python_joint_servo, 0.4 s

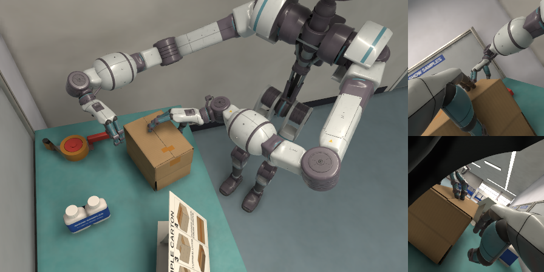R joints 46 46 -18 63 109 -91 -84, 696 -434 142, 9 42 -90, 15 89 43, 43, tips 21 26 153, 30 89 154, 6 90 154. L joints 82 12 -107 113 -9 -65 96, 545 -297 163, 46 -37 -81, -64 49 -59, 119, tips 21 14 152, 30 -125 155, 6 -129 155. Torso joints 563. Base. Camera 1120 206 1137, -54 -29 -79, -60 79 11
right.servo_j([0.805, 0.794, -0.306, 1.092, 1.900, -1.585, -1.466])
right.gripper.move(0.043)
right.move_thumb(0.021, 0.026, 0.153)
right.move_index(0.030, 0.089, 0.154)
right.move_middle(0.006, 0.090, 0.154)
left.servo_j([1.439, 0.215, -1.863, 1.971, -0.160, -1.138, 1.673])
left.gripper.move(0.119)
left.move_thumb(0.021, 0.014, 0.152)
left.move_index(0.030, -0.125, 0.155)
left.move_middle(0.006, -0.129, 0.155)
torso.move(0.563)
base.move(0.000, 0.000, 0.000)

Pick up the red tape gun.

right.servo_j([0.735, 0.891, -0.245, 1.236, 1.839, -1.458, -1.453])
right.gripper.move(0.050)
right.move_thumb(0.021, 0.023, 0.153)
right.move_index(0.030, 0.093, 0.154)
right.move_middle(0.006, 0.094, 0.154)
left.servo_j([1.444, 0.212, -1.865, 1.969, -0.134, -1.140, 1.663])
left.gripper.move(0.106)
left.move_index(0.029, -0.112, 0.158)
